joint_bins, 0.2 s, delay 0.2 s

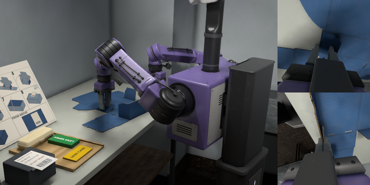R joints 89 48 102 119 -41 -124 24, 417 -139 912, 0 1 -100, 100 2 0, 6. L joints 123 4 42 72 -18 -77 66, 573 48 871, 0 0 -100, 4 -100 0, 32. Torso joints 640. Base. Camera -559 1136 1475, 61 -72 -33, -76 -65 1

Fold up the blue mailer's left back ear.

128 128 128 127 129 127 128 0 132 129 128 126 133 122 128 86 127 128 128 128
